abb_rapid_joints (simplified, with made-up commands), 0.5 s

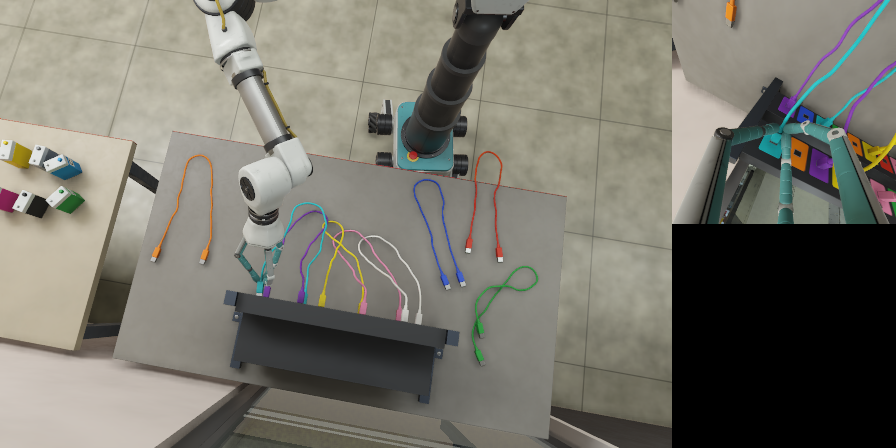R joints 43 73 -61 103 46 -51 -40, 640 -506 177, 57 -9 -82, 15 99 -1, 5, tips 0 -14 200, 8 1 198, 0 4 197. Torso joints 543. Base. Camera 713 -331 1218, -20 -1 -98, -3 100 0
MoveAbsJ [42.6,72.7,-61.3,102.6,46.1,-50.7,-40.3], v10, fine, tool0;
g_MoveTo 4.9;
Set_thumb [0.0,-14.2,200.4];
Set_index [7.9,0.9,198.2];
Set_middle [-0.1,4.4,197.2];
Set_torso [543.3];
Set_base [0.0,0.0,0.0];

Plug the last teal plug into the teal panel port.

MoveAbsJ [42.2,72.8,-61.2,102.8,45.3,-49.7,-40.1], v10, fine, tool0;
g_MoveTo 0.0;
Set_thumb [0.0,-1.8,197.7];
Set_index [0.0,-0.3,195.7];
Set_middle [3.3,-8.3,193.3];
Set_base [0.4,-0.1,0.0];
